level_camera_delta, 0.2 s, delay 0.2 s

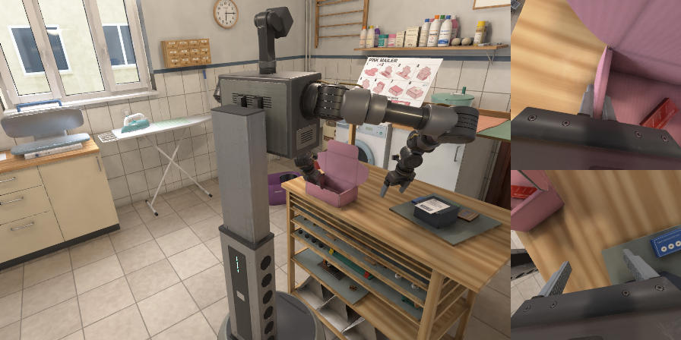R 576 656 1194, -11 94 33, 95 0 31, 95. L 295 736 1465, 42 85 32, 61 0 -80, 9. Base. Camera 1609, -2 40 92, 100 6 0

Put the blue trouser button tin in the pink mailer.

R592530526499489500500 L500501501501500499491
